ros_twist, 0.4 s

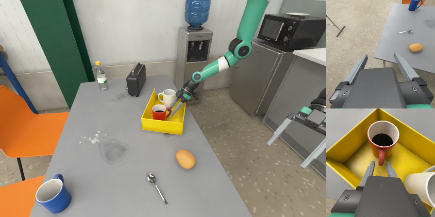R 321 -333 56, 61 -11 -78, -18 -98 0, 34. L 300 199 248, 73 0 -68, 0 -100 0, 80. Base. Camera 754 243 626, -44 -67 -61, -84 55 0

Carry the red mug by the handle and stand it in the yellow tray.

right_twist: {linear: {x: -0.092, y: 0.015, z: 0.130}, angular: {x: 0.00, y: 0.00, z: 0.00}}
right_gripper: {position: 0.050}
left_twist: {linear: {x: 0.000, y: 0.000, z: 0.000}, angular: {x: 0.00, y: 0.00, z: 0.00}}
left_gripper: {position: 0.080}
cmd_vel: {linear: {x: 0.000, y: 0.000}, angular: {z: 0.000}}
